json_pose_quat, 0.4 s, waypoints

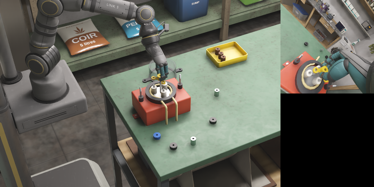R 405 -289 156, 0 0 -100, -7 -100 0, 16, tips 12 23 104, 20 51 105, 6 52 105. Base. Camera -146 -1448 1173, 29 70 -65, 91 -41 -5
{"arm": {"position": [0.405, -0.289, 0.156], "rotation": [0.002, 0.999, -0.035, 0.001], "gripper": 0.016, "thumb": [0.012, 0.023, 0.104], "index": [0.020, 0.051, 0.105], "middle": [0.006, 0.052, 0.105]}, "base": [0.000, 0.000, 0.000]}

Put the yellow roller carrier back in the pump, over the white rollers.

{"arm": {"position": [0.404, -0.289, 0.152], "rotation": [0.002, 0.999, -0.035, 0.000], "gripper": 0.001, "thumb": [0.012, 0.027, 0.103], "index": [0.019, 0.049, 0.105], "middle": [0.006, 0.049, 0.104]}}
